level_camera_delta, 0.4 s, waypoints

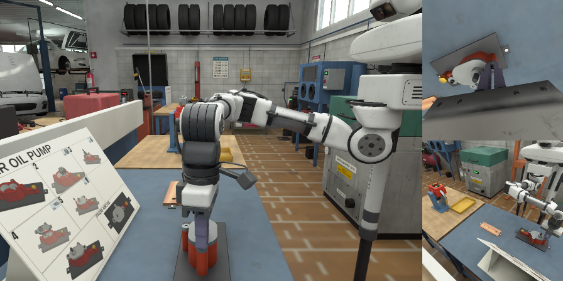R -16 298 455, 0 100 0, -16 0 -99, 7. Base. Camera 383, 0 23 97, 100 0 0

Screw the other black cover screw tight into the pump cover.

R500501500500580500493 B500500500
